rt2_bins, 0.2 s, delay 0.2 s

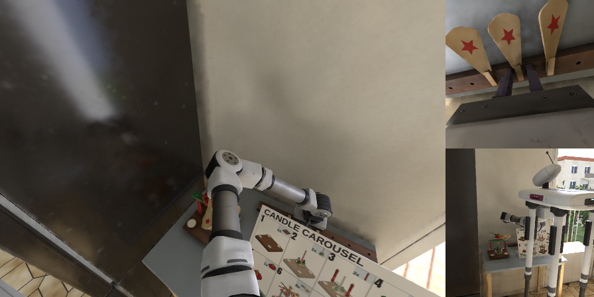R 715 -187 799, 23 -4 -97, 19 98 0, 29. Base. Camera 253 29 1485, 77 27 -58, 33 -94 0

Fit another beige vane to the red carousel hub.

0 128 128 128 128 128 128 255 128 128 128
